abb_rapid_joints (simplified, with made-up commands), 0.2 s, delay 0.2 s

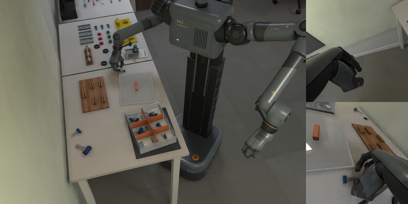R joints -51 20 35 101 82 -59 -55, 113 -521 20, -6 20 -98, 100 0 -6, 7, tips 17 30 107, 25 63 109, 6 44 75, -13 40 67. L joints 29 117 -60 119 111 -17 -11, 462 470 261, -1 -1 -100, -96 28 1, 15, tips 17 -31 123, 25 -63 125, 6 -63 125, -13 -41 67. Torso joints 782. Base. Camera 1275 521 1383, -56 -37 -74, -53 85 -3
T_ROB_R: MoveAbsJ [-50.6,19.9,34.7,101.5,81.8,-58.8,-54.9], v10, fine, tool0;
T_ROB_R: g_MoveTo 7.3;
T_ROB_R: Set_thumb [16.9,29.5,107.5];
T_ROB_R: Set_index [25.4,62.8,108.6];
T_ROB_R: Set_middle [5.6,43.8,74.6];
T_ROB_R: Set_ring [-13.1,40.1,66.6];
T_ROB_L: MoveAbsJ [29.4,116.8,-60.3,118.7,110.8,-17.5,-10.6], v10, fine, tool0;
T_ROB_L: g_MoveTo 15.2;
T_ROB_L: Set_thumb [17.0,-31.1,123.3];
T_ROB_L: Set_index [24.9,-62.8,124.9];
T_ROB_L: Set_middle [5.6,-62.7,124.9];
T_ROB_L: Set_ring [-13.1,-40.6,66.5];
Set_torso [781.8];
Set_base [0.0,0.0,0.0];

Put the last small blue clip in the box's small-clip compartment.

T_ROB_R: MoveAbsJ [-47.8,19.8,33.3,96.7,81.3,-57.4,-57.7], v100, fine, tool0;
T_ROB_R: g_MoveTo 7.5;
T_ROB_R: Set_thumb [16.7,28.9,107.1];
T_ROB_R: Set_index [24.9,62.0,108.5];
T_ROB_R: Set_middle [5.6,43.8,74.7];
T_ROB_R: Set_ring [-13.1,40.1,66.7];
T_ROB_L: MoveAbsJ [29.4,116.8,-60.2,118.7,110.6,-17.5,-10.4], v10, fine, tool0;
T_ROB_L: g_MoveTo 15.3;
T_ROB_L: Set_thumb [17.2,-31.1,123.3];
T_ROB_L: Set_index [25.3,-63.2,124.7];
T_ROB_L: Set_middle [5.6,-62.6,124.9];
T_ROB_L: Set_ring [-13.3,-40.6,66.6];
